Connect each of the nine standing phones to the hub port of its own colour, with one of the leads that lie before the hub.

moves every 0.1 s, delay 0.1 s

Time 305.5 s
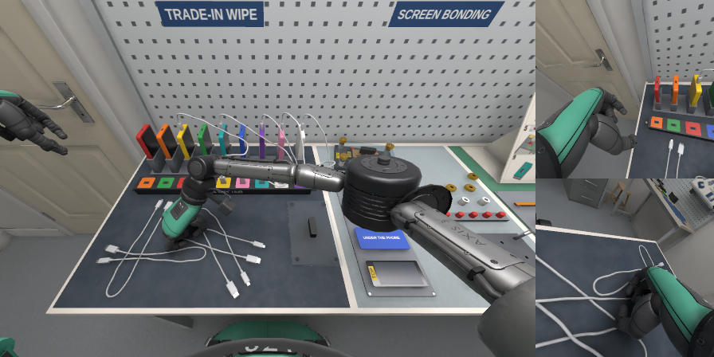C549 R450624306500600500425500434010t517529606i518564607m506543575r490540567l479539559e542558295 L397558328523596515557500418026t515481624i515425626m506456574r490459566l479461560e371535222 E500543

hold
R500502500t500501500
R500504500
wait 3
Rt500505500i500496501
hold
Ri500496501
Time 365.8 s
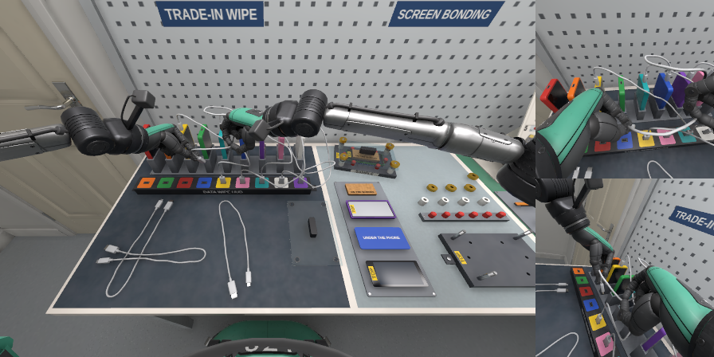C549 R478575346458590508435464567000t518540607i519553608m507544563r490543556l478542551e592541290 L451584349556582509521496402000t509458624i518453624m506456568r490458560l478460554e376528255 E500543

R490456507493509494500 L504476503500493500500e501491503
R488456507493510494500 L504477502500493500500e503492503
R488454508494510494500 L504477502500494500500e503493503
R488452508494510494500 L504477502500494500500e503493504
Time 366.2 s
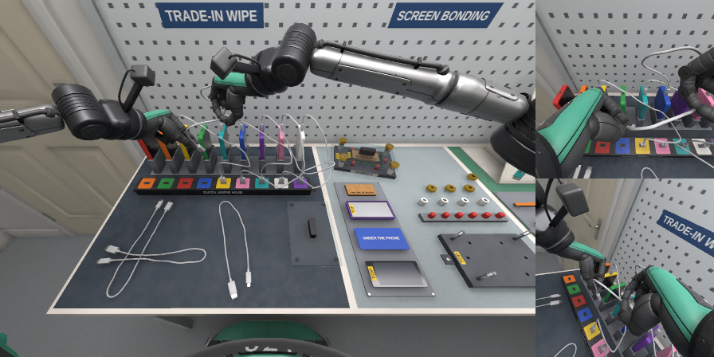C549 R475558349466594504443476579000t518540607i519553608m507544564r490543557l478542552e584531295 L453576351555582515531496405000t509458624i518453624m506456568r490458560l478460554e376526256 E500543

R488452508494510495500r500500501 L504477503500494501500e503493505
R487453508494510495500 L504477503500493501500e504491506
R486456508494509495500 L504477503500493500500e504489505
R486458508495509495500 L504476502500493500500e504489505
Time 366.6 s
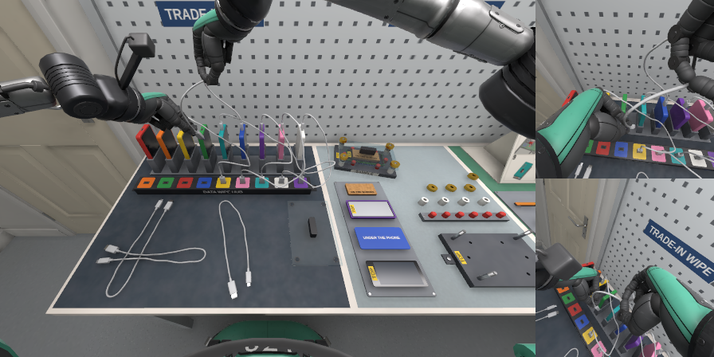C549 R470539352474596500453487587000t518540607i519553608m507544564r490543557l478542552e572518297 L454566352553583520540496408000t509458624i518453624m506456568r490458560l478460554e378522258 E500543

R487462507495508495500 L503477502500493500500
R489464507496507496500 L504476502500494500500
R491470506496506497500 L504479502500494500500
R493474505497505497500 L503481502500495500500
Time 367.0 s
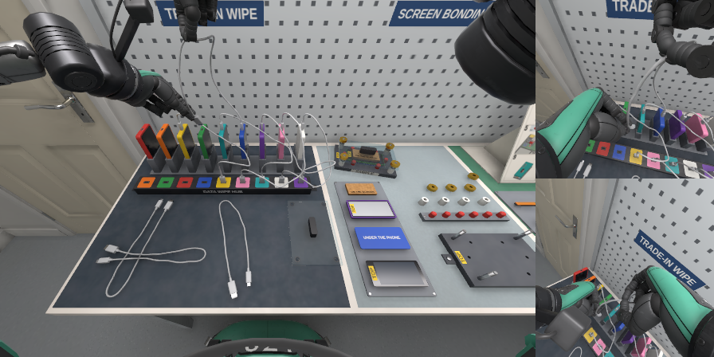C549 R465523355479598495462497593000t518540607i519552608m507544564r490543557l478542552e557507297 L456556353551582524548496412000t509458624i518453624m506456568r490458560l478460554e380518260 E500543

R495481504 L503486502500496500500
R497487502499502499500 L502490501500497500500t506495499r500501501
R499493501 Lt506500500i499499500m500500501l501500501
R500497500500501500500 Lt506508501i498489502m500500504r500502503l501502503
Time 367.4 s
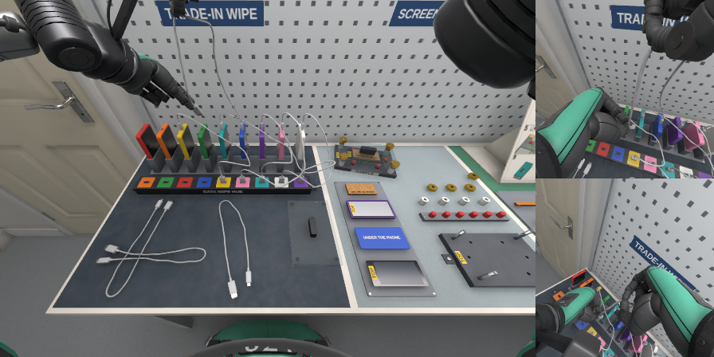C549 R463516356481598493466500594000t518540607i519553608m507544564r490543557l478542552e548503294 L457551353550582527553496415000t509459624i518453624m506456568r490459560l478460554e381515262 E500543

L500500500t506513500i497479502m500500506r500502504
Lt506514500i497476502l500501503
Li499487499r500500502
Lt501503500i500497499
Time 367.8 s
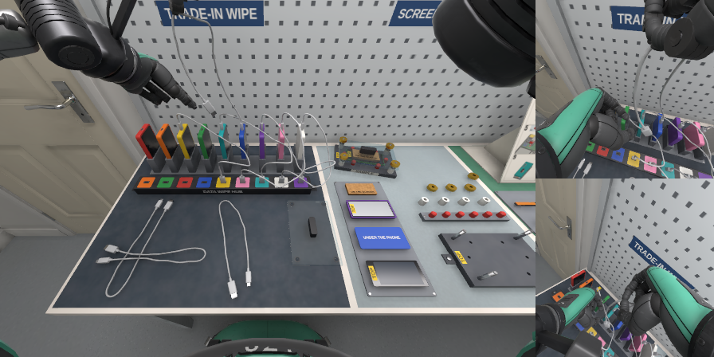C549 R463516356481598493467500594000t518540607i519553608m507544564r490543557l478542552e547502294 L457551354550582527553496415011t515471624i515434626m506456574r490461564l479461558e381515262 E500543

Lr500499501l500500501
Lt500502501i500499500r500499501
L496500498t500508500i500493500
L490500495t500508500i500492500
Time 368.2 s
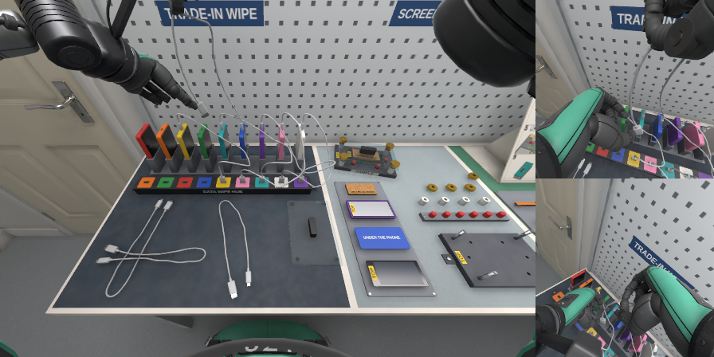C549 R463516356481598493467500594000t518540607i519553608m507544564r490543557l478542552e547502294 L456551354550582527553496415015t515474625i515433626m506456574r490460566l478461559e381515262 E500543

L483500491
L479499487
L478499482501502500500i500499500
L480499476501504501500
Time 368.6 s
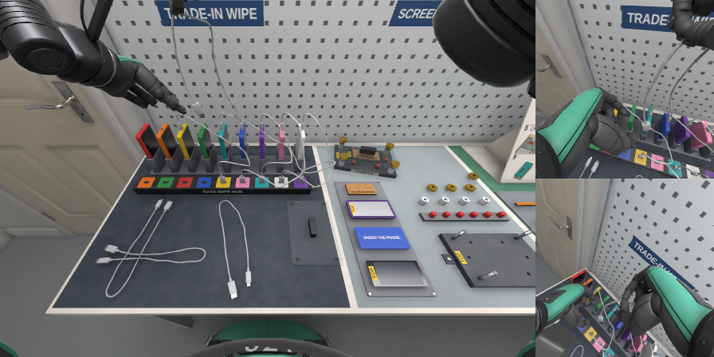C549 R463516356481598493467500594000t518540607i519553608m507544564r490543557l478542552e547502294 L449551350550582527553496415025t515481624i515425626m506456574r490460566l478461559e378518256 E500543

L485499471502505501500
L489499470502506500500
L492500473501506500500
L494500478501505500500
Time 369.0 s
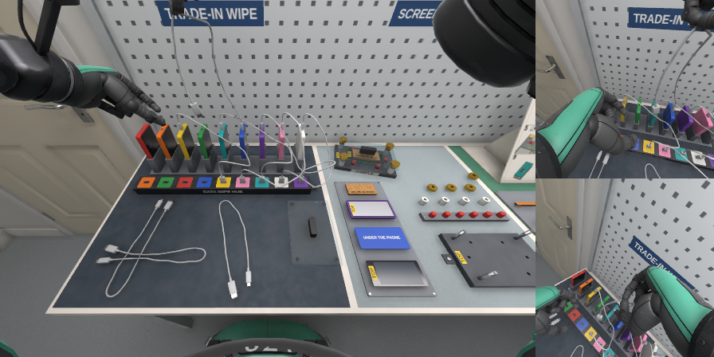C549 R463516356481598493467500594000t518540607i519553608m507544564r490543557l478542552e547502294 L443551338551582526546499411026t515481624i515425626m506456574r490460566l478461559e373526243 E500543

L496500484
L497499490500502500500
L499500495
L500500498500501500500
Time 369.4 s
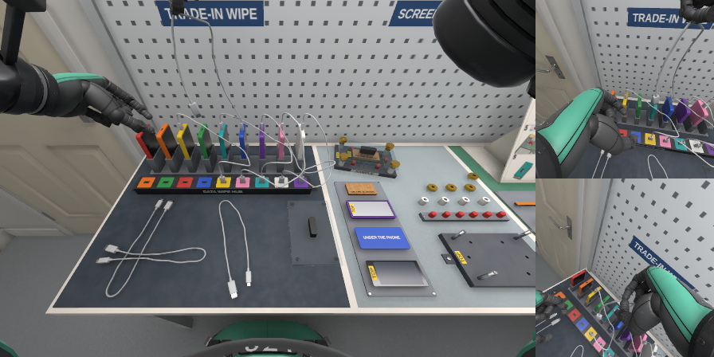C549 R463516356481598493467500594000t518540607i519553608m507544564r490543557l478542552e547502294 L441550332552582524543500410026t515481624i515425626m506456574r490460566l478461559e371531235 E500543

hold
hold
L503500506500501500500
L507499513
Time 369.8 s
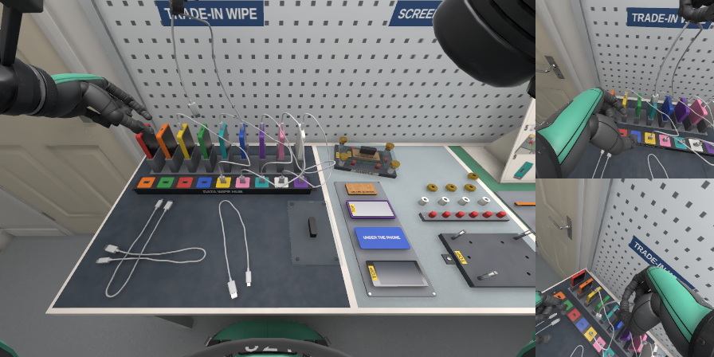C549 R463516356481598493467500594000t518540607i519553608m507544564r490543557l478542552e547502294 L441551332552582524542500409026t515481624i515425626m506456574r490460566l478461559e371531235 E500543

L512499521500503501500
L516499526500504501500
L517499528500504500500e509480530
L516499527500503500500e509480527
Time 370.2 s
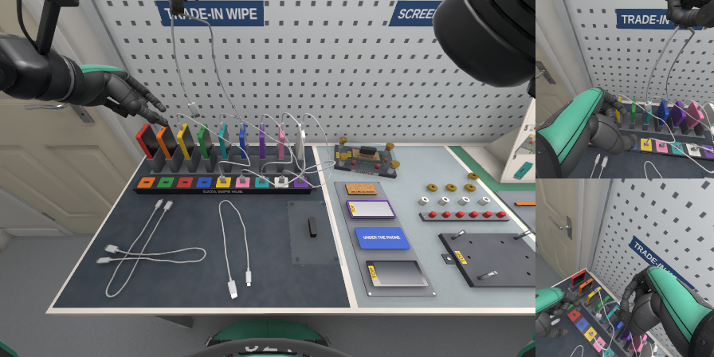C549 R463516356481598493467500594000t518540607i519553608m507544564r490543557l478542552e547502294 L447551341553582521538500407026t515481624i515425626m506456574r490460566l478461559e373526243 E500543

L515498523501503500500
L515499518t500497500i500503500
L513499514t500495500i500505500
L512500510500500500500i500506500
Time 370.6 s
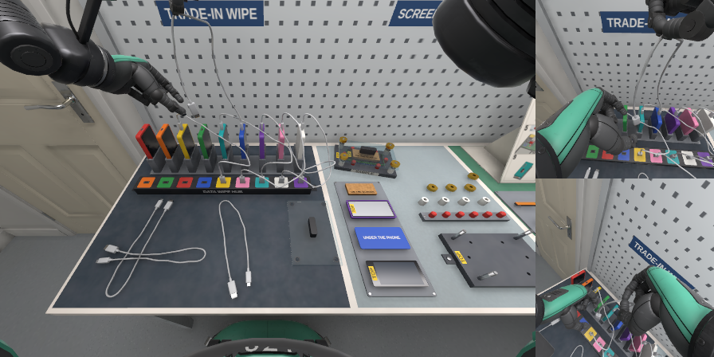C549 R463516356481598493467500594000t518540607i519553608m507544564r490543557l478542552e547502294 L453550350553582520534500406023t515480624i515426626m506456574r490460566l478461559e376520253 E500543

L509500507t499500500i500501500
L507499505t500495499i500505499m500500499r500500499
Lt500499500i500502500m499500500r500500501
Lt500498500i500503500r500500501
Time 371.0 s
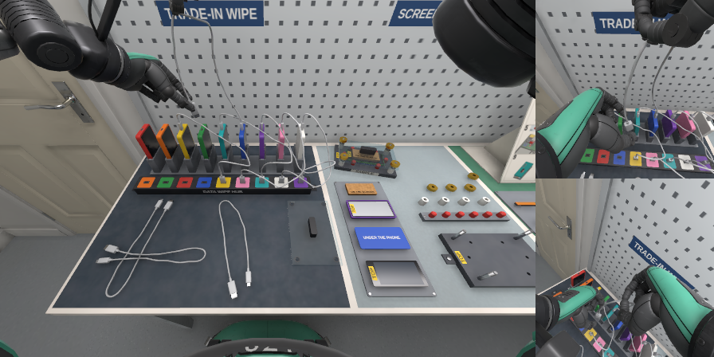C549 R463516356481598493467500594000t518540607i519553608m507544564r490543557l478542552e547502294 L457550353554582520534500406016t515475624i515432625m506456574r490460565l478461559e379517258 E500543

Lt500495499i500507499m500500498r500500499l501499499
Lt500499500i499500500m501500500r499500500l501500500
Lt500499500i500501500m500500501r499500500
Li500501500m500500501r500500501l500500501
L499500499t500495499i501507498m500500498r500500498l500500499
